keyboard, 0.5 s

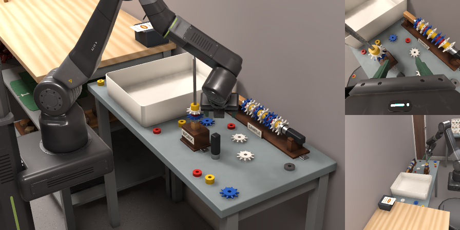R 121 834 1502, 7 75 65, 99 1 -12, 72. Base. Camera 979, -2 49 87, 100 4 0

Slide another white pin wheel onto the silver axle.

> d67 f77 s28 e2
